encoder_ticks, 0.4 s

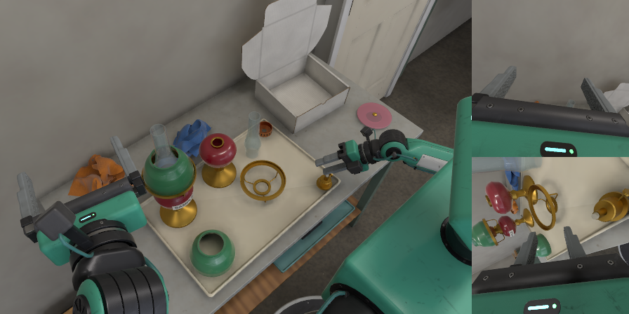R joints -22 48 -5 132 -122 43 68, 421 -232 142, 55 60 -58, -39 -43 -81, 45. L joints 43 66 20 138 -112 80 35, 451 375 691, 98 -19 -7, -19 -98 2, 110. Torso joints 803. Base. Camera 103 391 1101, 44 -37 -82, -64 -77 1
1797,2591,1990,3549,662,2539,2824,45,2532,2801,2273,3617,778,2955,2447,110,803,0,0,2048

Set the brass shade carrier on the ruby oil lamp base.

1811,2353,1912,3527,328,2590,2951,45,2533,2802,2269,3616,777,2954,2448,110,803,0,0,2048
